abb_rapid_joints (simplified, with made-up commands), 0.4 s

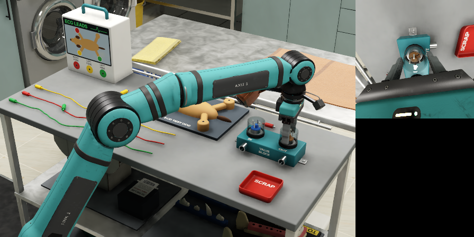R joints 27 27 63 0 90 -131, 827 -394 83, 0 0 -100, -97 -24 0, 63. Camera -486 -1064 988, 66 56 -51, 64 -77 -1
MoveAbsJ [27.2,26.9,63.4,-0.1,89.6,-131.3], v10, fine, tool0;
g_MoveTo 63.0;

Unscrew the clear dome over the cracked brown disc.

MoveAbsJ [27.2,26.7,63.7,0.1,88.9,-71.8], v10, fine, tool0;
